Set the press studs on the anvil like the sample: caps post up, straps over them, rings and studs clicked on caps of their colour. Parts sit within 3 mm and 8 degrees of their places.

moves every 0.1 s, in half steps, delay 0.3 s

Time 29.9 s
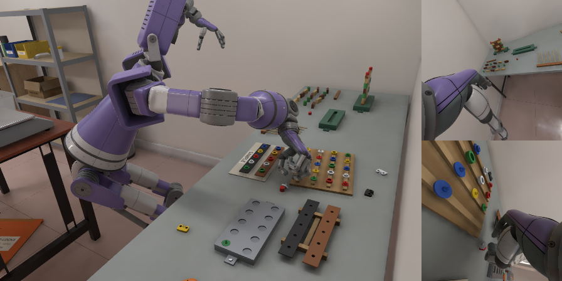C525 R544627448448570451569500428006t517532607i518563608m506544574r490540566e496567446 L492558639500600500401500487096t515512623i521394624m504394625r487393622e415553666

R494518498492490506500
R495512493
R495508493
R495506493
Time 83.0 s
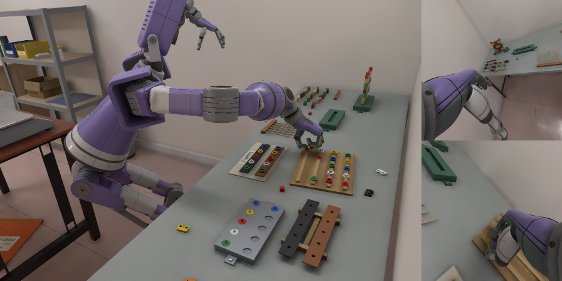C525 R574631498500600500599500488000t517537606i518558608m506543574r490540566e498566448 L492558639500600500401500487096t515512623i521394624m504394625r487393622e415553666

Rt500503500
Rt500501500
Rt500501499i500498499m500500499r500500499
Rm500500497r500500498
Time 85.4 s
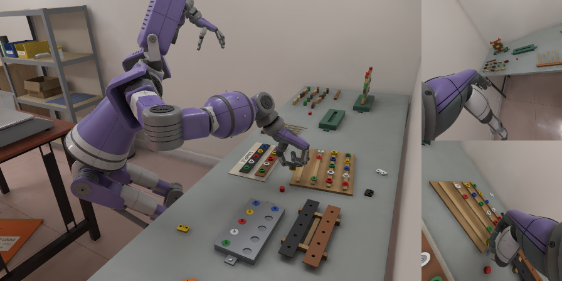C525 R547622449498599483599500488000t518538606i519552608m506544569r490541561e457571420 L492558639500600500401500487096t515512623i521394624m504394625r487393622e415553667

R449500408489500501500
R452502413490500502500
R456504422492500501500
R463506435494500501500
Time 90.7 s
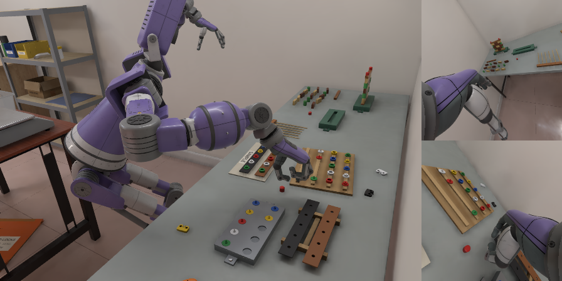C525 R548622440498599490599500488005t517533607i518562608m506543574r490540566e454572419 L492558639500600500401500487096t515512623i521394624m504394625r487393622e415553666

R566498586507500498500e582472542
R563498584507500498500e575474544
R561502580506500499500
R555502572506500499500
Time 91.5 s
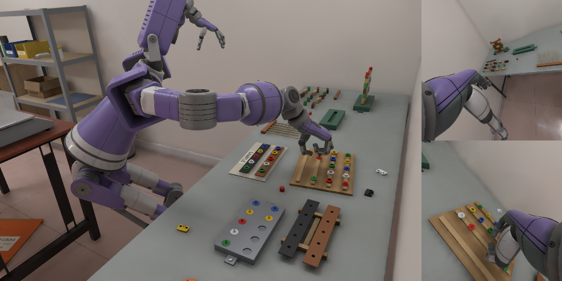C525 R573622473499600498599501488005t517533607i518562608m506543574r490540566e486563436 L492558639500600500401500487096t515512623i521394624m504394625r487393622e415553666

R519510524
R511506515501500498500
R505504507
hold
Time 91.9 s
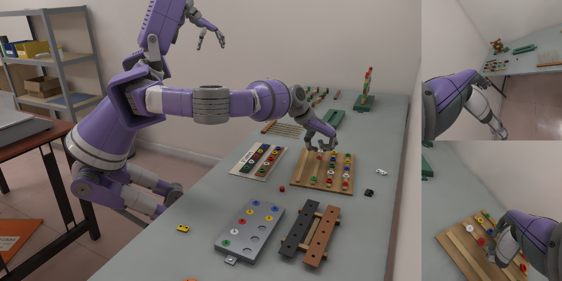C525 R579624481499600500599501488005t517533607i518562608m506543574r490540566e492564442 L492558639500600500401500487096t515512623i521394624m504394625r487393622e415553666

hold
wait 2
R500506503
R502514507
R501520508e506498508
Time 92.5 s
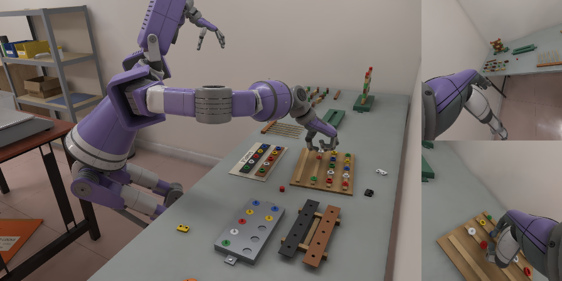C525 R579625481500600500599500488005t517533607i518562608m506543574r490540566e493564442 L492558639500600500401500487096t515512623i521394624m504394625r487393622e415553666

R501520506e505498507
R500516503e506502505
R500518500
R502508501
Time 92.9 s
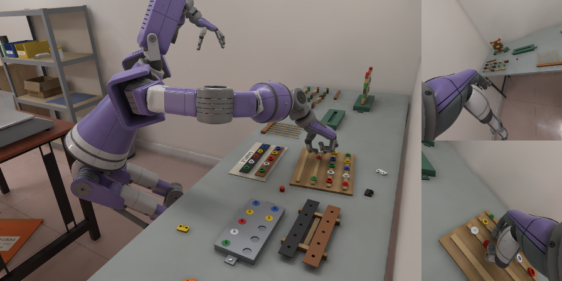C525 R580628483500600500599500488005t517533607i518562608m506543574r490540566e494564444 L492558639500600500401500487096t515512623i521394624m504394625r487393622e415553667

R500502500
hold
hold
hold
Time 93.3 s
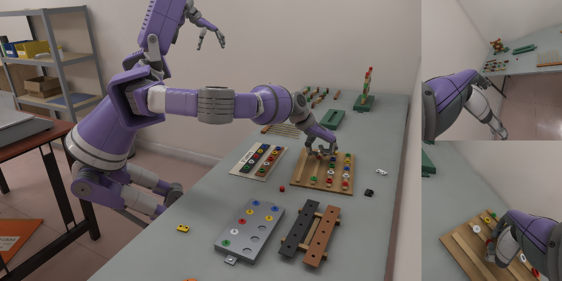C525 R580630483500600500599500488005t517533607i518562608m506543574r490540566e494565444 L492558639500600500401500487096t515512623i521394624m504394625r487393622e415553666

Rt500505500i500494500
hold
Ri500494499
Ri501494499
Ri501494499
hold
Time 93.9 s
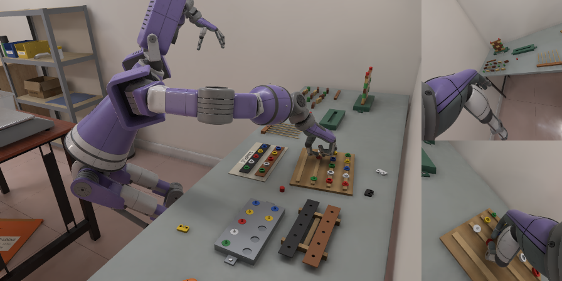C525 R580630483500600500599500488000t517537607i518557609m506543574r490540566e494565444 L492558639500600500401500487096t515512623i521394624m504394625r487393622e415553666

Rt500502500
Rt500504499
Rt500500499
Rt500502498i500497498m500500499r500500499
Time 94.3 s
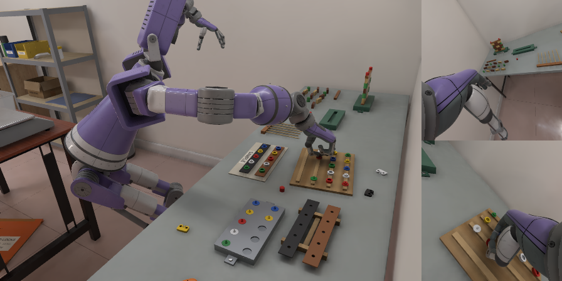C525 R580630483500600500599500488000t517537607i519552608m506543574r490540566e494565444 L492558639500600500401500487096t515512623i521394624m504394625r487393622e415553666

Rm500500497r500500497
hold
Rm500500497r500500497
Rm500500497r500501498
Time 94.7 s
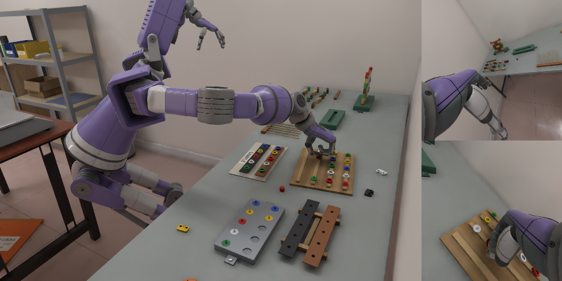C525 R580630483500600500599500488000t517538606i519552608m506543573r490540566e494565444 L492558639500600500401500487096t515512623i521394624m504394625r487393622e415553666

Rr500501498
R500496500
R500486500
R495474493
R485464480
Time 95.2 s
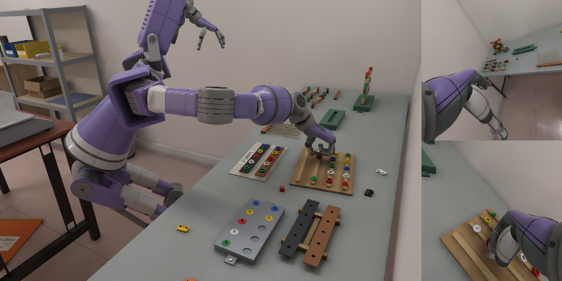C525 R580630483500600500599500488000t517538606i519552608m506543569r490541562e494565444 L492558639500600500401500487096t515512623i521394624m504394625r487393622e415553666

R472464458
R456474437497500500500
R445486423493500502500
R437496416490500502500
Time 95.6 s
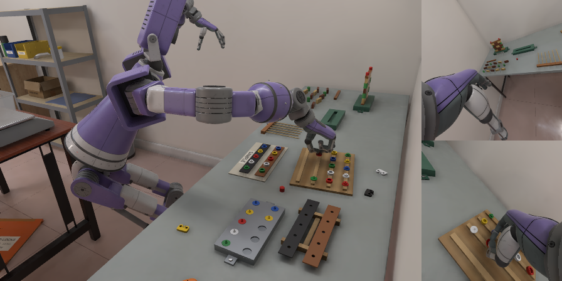C525 R578625480500600500599500488000t517538606i519552608m506543569r490541561e490563440 L492558639500600500401500487096t515512623i521394624m504394625r487393622e415553666

R437498413490500502500
R437500413490500502500
R435500412489500501500
R437500413487500503500
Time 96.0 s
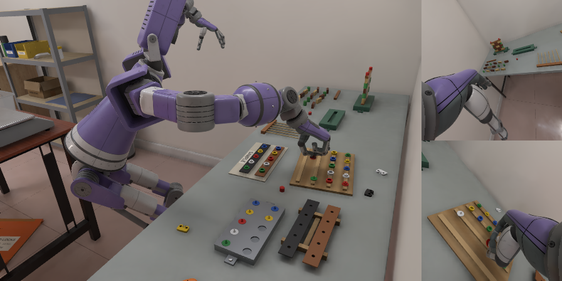C525 R566622464500600495599500488000t517538606i519552608m506543569r490541561e476566429 L492558639500600500401500487096t515512623i521394624m504394625r487393622e415553666

R437500413487500503500
R435500412487500503500
R435500412487500503500
R438500415487500503500
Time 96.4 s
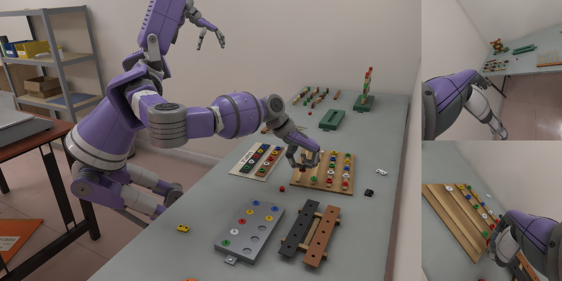C525 R555622448499599488599499488000t517538606i519552608m506543569r490541561e464569422 L492558639500600500401500487096t515512623i521394624m504394625r487393622e415553666

R435500412487500503500
R434500411487500503500
R437500416490500502500e432528500
R442502420490500502500
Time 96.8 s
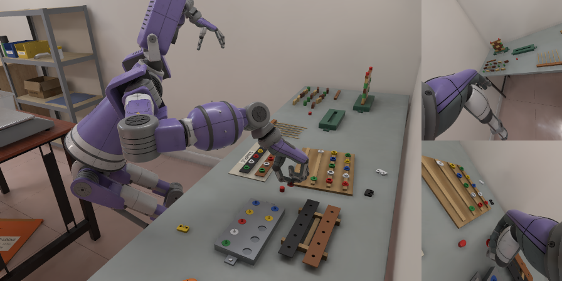C525 R540622428498598479599500488000t517538606i519552608m506543569r490541561e443575417 L492558639500600500401500487096t515512623i521394624m504394625r487393622e415553666

R450504429492500501500
R456506437
R463508448496502502500
R469510459
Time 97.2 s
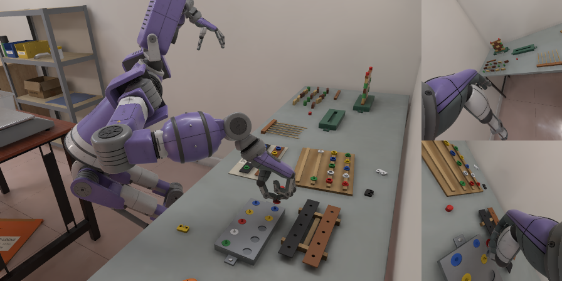C525 R529622413497596473599500489000t517538606i519552608m506543569r490541561e432580418 L492558639500600500401500487096t515512623i521394624m504394625r487393622e415553666

R477510468
R485508480
R493506489
hold
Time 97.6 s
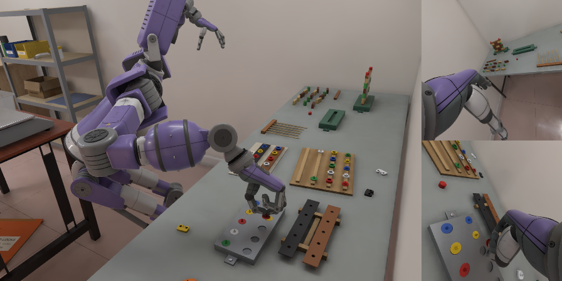C525 R520624400496595469599500488000t517538606i519552608m506543569r490541561e423581419 L492558639500600500401500487096t515512623i521394624m504394625r487393622e415553666

R498500499
Re499510502
hold
hold
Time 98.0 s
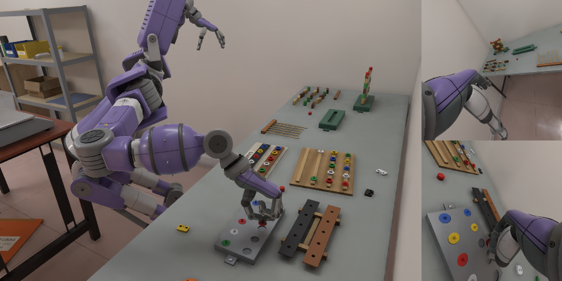C525 R519625398496595469599500488000t517538606i519552608m506543569r490541561e422582419 L492558639500600500401500487096t515512623i521394624m504394625r487393622e415553666

hold
R500506503
R501514506
R501518506
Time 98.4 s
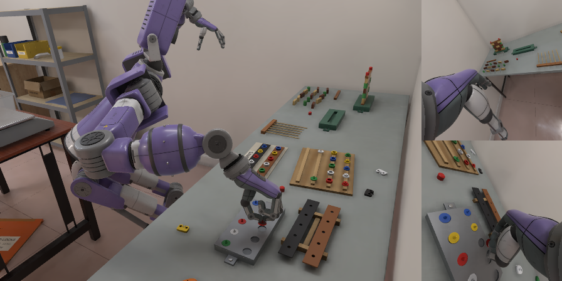C525 R518625398496595469599500488000t517538606i519552608m506543569r490541561e422583419 L492558639500600500401500487096t515512623i521394624m504394625r487393622e415553666

R502518504
R500516503
R500512503
R499508504
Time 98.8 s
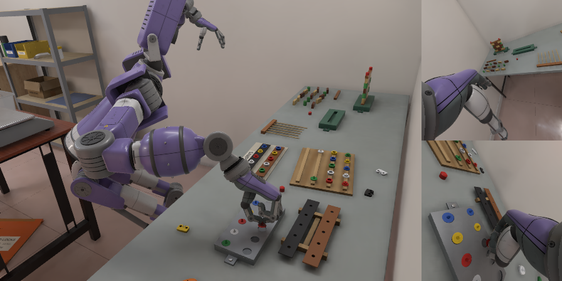C525 R519627399496595469599500488000t517538606i519552608m506543569r490541561e422583419 L492558639500600500401500487096t515512623i521394624m504394625r487393622e415553666

R501504506501500498500
R502502504507500498500
R502500501513500497500
R500502500517500498500
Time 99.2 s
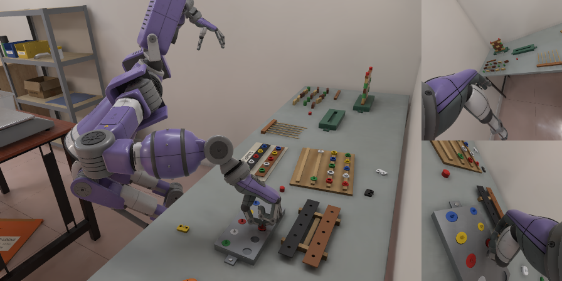C525 R519630400496595470599500488000t517538606i519552608m506543569r490541561e422583419 L492558639500600500401500487096t515512623i521394624m504394625r487393622e415553666

R500502497520500498500t500501500
R500502497514500499500i500499500
Rt500499500i500501500
Rt500499500i500502500
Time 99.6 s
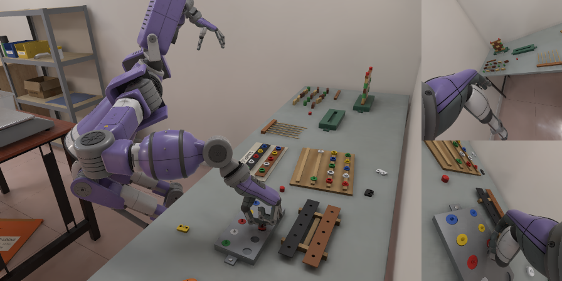C525 R519630401497598480599500488000t517538606i519552608m506543569r490541561e422583419 L492558639500600500401500487096t515512623i521394624m504394625r487393622e415553666

Rt500498500i499503500
Rt500495500i499508500m500500502r500500502
Rt501494500i499508500r500499503
Rt500497500m500500502r500499504
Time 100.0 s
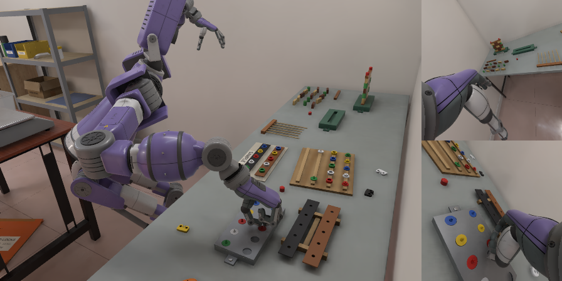C525 R519630401498598483599500488000t517537607i519553608m506543569r490541561e422583419 L492558639500600500401500487096t515512623i521394624m504394625r487393622e415553666

Rt500499500m500500502
Ri500501500m500500502r500500502
Rm500500502
Rm500500502
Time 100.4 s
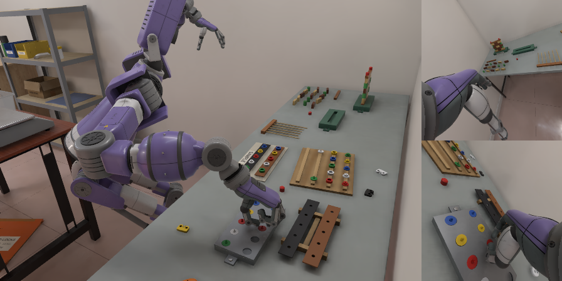C525 R519630401498598483599500488005t517532607i518561608m506543571r490540564e422583419 L492558639500600500401500487096t515512623i521394624m504394625r487393622e415553666

Rm500500502
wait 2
R500490500
R502478504
R513466519501500498500
R526464535503500500500
R543472557503498500500e539492494
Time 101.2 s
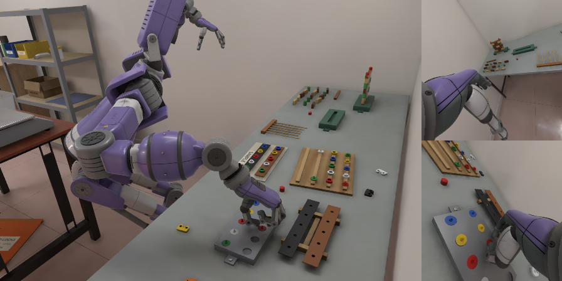C525 R519630401498598483599500488005t517532606i518562608m506543574r490540566e422583419 L492558639500600500401500487096t515512623i521394624m504394625r487393622e415553666

R557484579504498501500e553488492
R563494589506500499500e568482494
R566498592e573476496
R568498593504500498500
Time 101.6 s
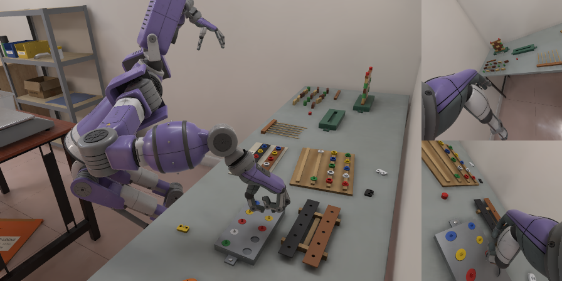C525 R525623409498599484599500488005t517532606i518562608m506543574r490540566e429581418 L492558639500600500401500487096t515512623i521394624m504394625r487393622e415553666

R568500593506500499500
R566500592507500498500
R566500592507500498500
R568498596507500498500
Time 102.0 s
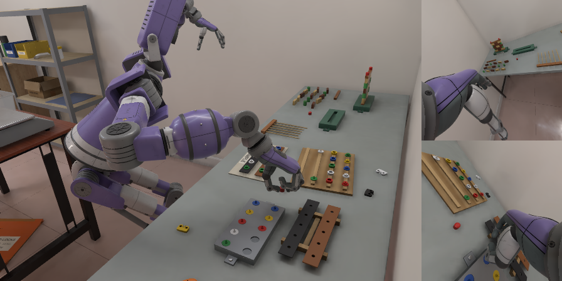C525 R539622428498599488599500488005t517532606i518562608m506543574r490540566e445575418 L492558639500600500401500487096t515512623i521394624m504394625r487393622e415553666

R567498595506500499500
R568498593506500499500
R568500593506500499500e590472542
R566500592507500498500e585474548
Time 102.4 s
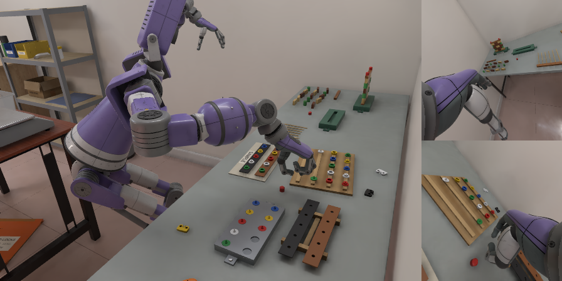C525 R551622445499600492599500488005t517532606i518562608m506543574r490540566e459571420 L492558639500600500401500487096t515512623i521394624m504394625r487393622e415553666

R566498592e582478555
R565500591504500498500e579486561
R562500585504500498500e569490561
R553502573504500498500e558492556
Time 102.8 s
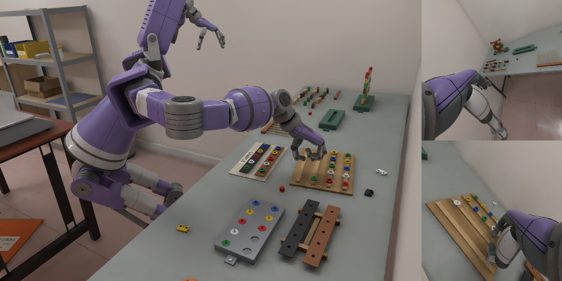C525 R566622467499600496599501488005t517532606i518562608m506543574r490540566e481565432 L492558639500600500401500487096t515512623i521394624m504394625r487393622e415553666

R545506564
R537510549501500498500
R529512540
R519510527503500500500
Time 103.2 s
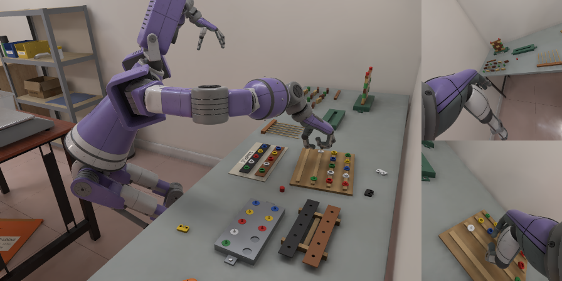C525 R578622484499600499599500488005t517532606i518562608m506543574r490540566e495563444 L492558639500600500401500487096t515512623i521394624m504394625r487393622e415553666

R513506519
R506504508
hold
R500500500
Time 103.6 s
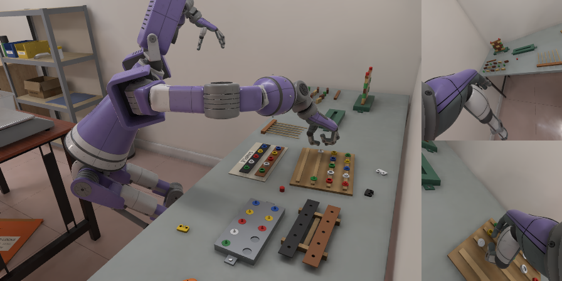C525 R584624491499600500599501488005t517532606i518562608m506543574r490540566e499564450 L492558639500600500401500487096t515512623i521394624m504394625r487393622e415553666

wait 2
R500506503
R501514506
R501520508
R501520506
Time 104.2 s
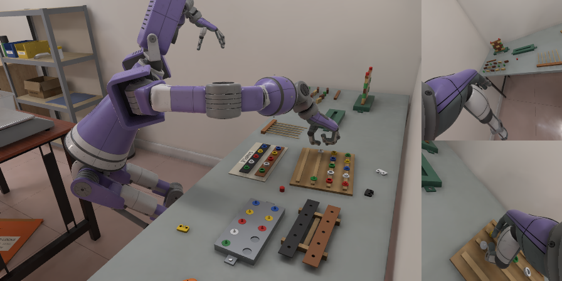C525 R584625492500600500599500488005t517532606i518562608m506543574r490540566e500564451 L492558639500600500401500487096t515512623i521394624m504394625r487393622e415553666

R500518503
R500516500
R500510500
hold
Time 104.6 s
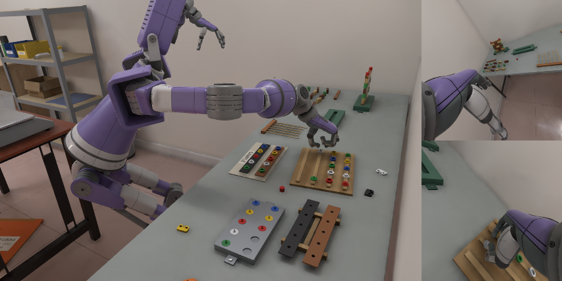C525 R584628493500600500599500488005t517532606i518562608m506543574r490540566e500566451 L492558639500600500401500487096t515512623i521394624m504394625r487393622e415553666

hold
Rt500503500i500497500
Rt500505500i500495500
hold
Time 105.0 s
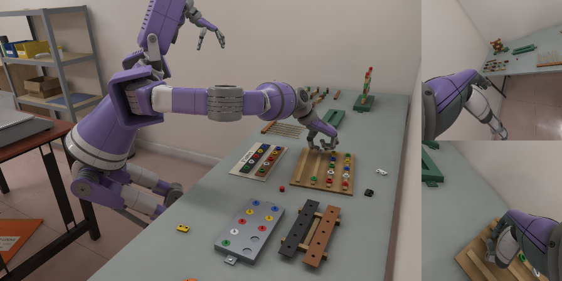C525 R584630493500600500599500488005t517532606i518562608m506543574r490540566e501567452 L492558639500600500401500487096t515512623i521394624m504394625r487393622e415553666

Ri500495500
Ri500495500
Rt500501500i500495500
Rt500502500i500496500
Rt500503500i500497500
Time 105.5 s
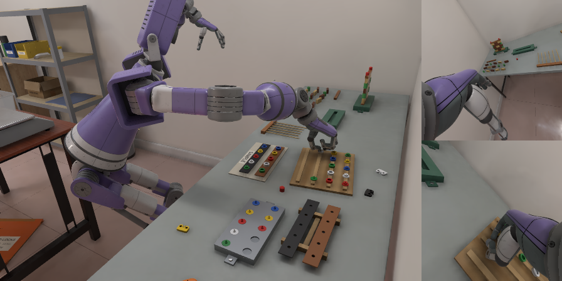C525 R584630493500600500599500488000t517537607i518557608m507543574r490540566e501567452 L492558639500600500401500487096t515512623i521394624m504394625r487393622e415553666

Rt500504500
Rt500500499i500498499
R500502500t501502498i501497498m500500498r500500498
Rm500500497r500500497
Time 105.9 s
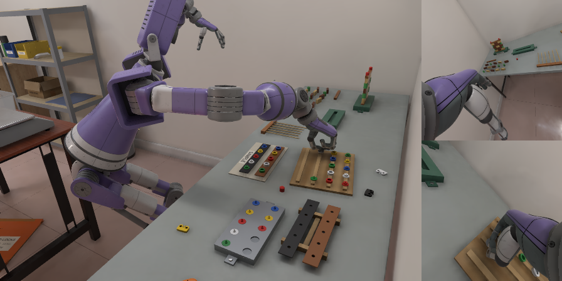C525 R584630493500600500599500488000t517539607i519552609m507543574r490540566e501567452 L492558639500600500401500487096t515512623i521394624m504394625r487393622e415553666

Ri501497498m500500497
R500500500m500500497r500500497
R500492500t500503499r500501498
R498480499m500501498r500501498
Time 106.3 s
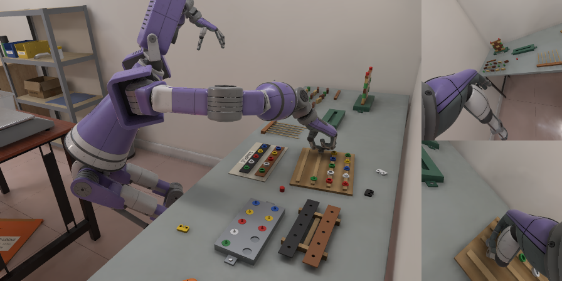C525 R584630493500600500599500488000t517538606i519552608m507543572r490540564e501567452 L492558639500600500401500487096t515512623i521394624m504394625r487393622e415553666

R490468487
R480462471
R464468446498500499500e460482451
R452480429497500500500
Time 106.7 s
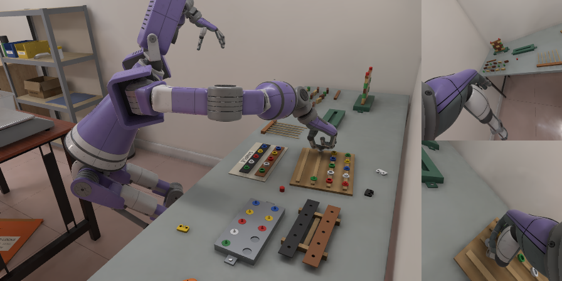C525 R584628493500600500599500488000t517539606i520551608m507544569r490541561e500565450 L492558639500600500401500487096t515512623i521394624m504394625r487393622e415553666

R443492418496500502500
R440498413493500502500
R437500411492500501500
R438500412492498501500
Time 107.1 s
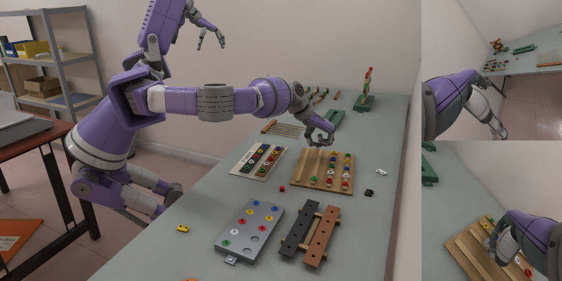C525 R578623483500600499599499488000t517539606i520551608m507544569r490541561e493563442 L492558639500600500401500487096t515512623i521394624m504394625r487393622e415553666

R438500412492500504500
R438500409490500502500
R439500410490500502500
R440500413490500502500
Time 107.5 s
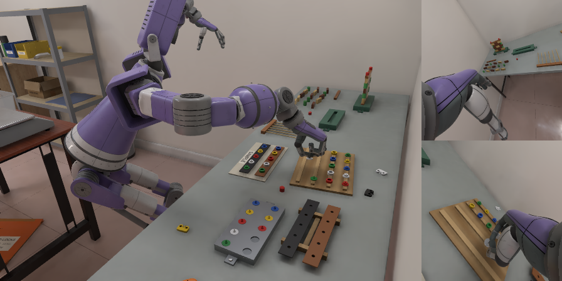C525 R564622463500600493599499488000t517539606i520551608m507544569r490541561e474567427 L492558639500600500401500487096t515512623i521394624m504394625r487393622e415553666

R440500413489500504500
R437500411487500503500
R438498412489500501500
R438500409490500502500e420528490
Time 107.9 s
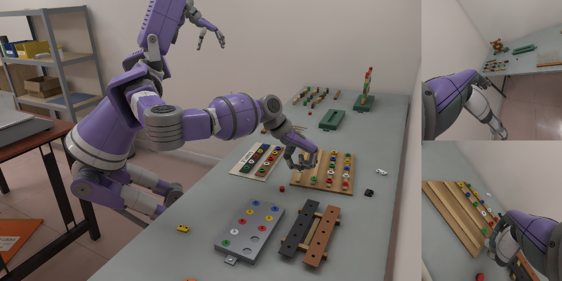C525 R551622445499599487599500488000t517539606i520551608m507544569r490541561e457571420 L492558639500600500401500487096t515512623i521394624m504394625r487393622e415553666

R438500412490500502500e424532494
R438500409490500502500
R438500412490500502500
R439500410490502502500
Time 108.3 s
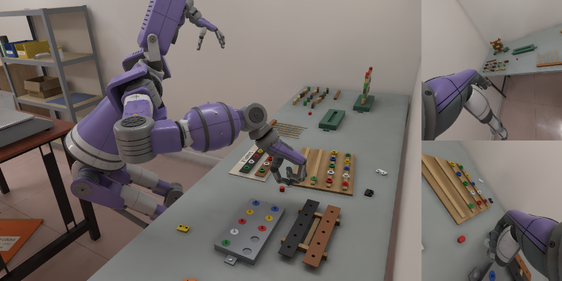C525 R538622426498598479599500489000t517539606i520551608m507544569r490541561e441577417 L492558639500600500401500487096t515512623i521394624m504394625r487393622e415553666

R444500417492500501500
R446502421493500502500e448524509
R451504431494500501500e457518508
R461508441e465512507
